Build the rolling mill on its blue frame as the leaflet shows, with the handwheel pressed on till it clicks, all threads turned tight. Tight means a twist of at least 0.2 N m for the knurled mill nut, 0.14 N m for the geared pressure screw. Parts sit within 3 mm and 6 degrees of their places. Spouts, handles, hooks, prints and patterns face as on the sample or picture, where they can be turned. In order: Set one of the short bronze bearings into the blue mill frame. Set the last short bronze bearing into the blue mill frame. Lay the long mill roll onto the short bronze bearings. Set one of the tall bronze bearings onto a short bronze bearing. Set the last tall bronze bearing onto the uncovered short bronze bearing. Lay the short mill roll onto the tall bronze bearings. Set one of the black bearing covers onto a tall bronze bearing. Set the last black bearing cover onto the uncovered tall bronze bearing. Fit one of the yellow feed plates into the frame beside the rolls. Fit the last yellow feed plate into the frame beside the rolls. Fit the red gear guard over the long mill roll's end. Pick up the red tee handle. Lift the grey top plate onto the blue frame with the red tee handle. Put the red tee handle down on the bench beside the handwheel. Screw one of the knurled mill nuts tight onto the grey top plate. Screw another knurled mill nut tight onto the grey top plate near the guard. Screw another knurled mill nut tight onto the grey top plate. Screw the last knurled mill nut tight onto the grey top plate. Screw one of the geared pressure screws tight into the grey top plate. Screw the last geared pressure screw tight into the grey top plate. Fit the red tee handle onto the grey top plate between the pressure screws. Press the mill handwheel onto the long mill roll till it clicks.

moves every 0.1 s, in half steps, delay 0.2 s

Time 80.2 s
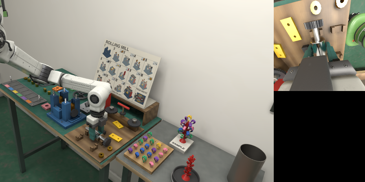C527 R470677464500600500439500421042e395614499

R500498500500500500490
R500498500500500500490
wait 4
R500480500
R500460500
R495442504
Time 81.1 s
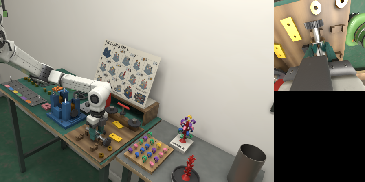C527 R470677464500600500439500421042e395614499

R486430512
R465426530
R446426547e443466536
R435428557e429462536
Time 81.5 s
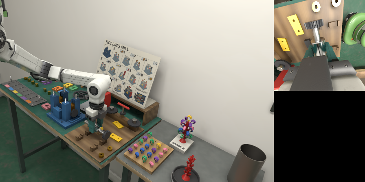C527 R468665466500600500439500421042e395611501

R430430561e423456535
R428434561e419436542
R426438565e414432537
R426442565e409444522
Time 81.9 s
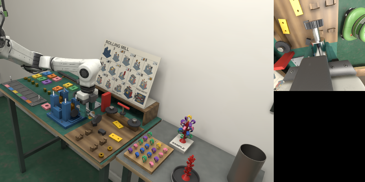C527 R454651478500600500439500421042e380604509

R423444566e406454508
R422448567e402458499
R421454569e403462490
R422470567e405468482
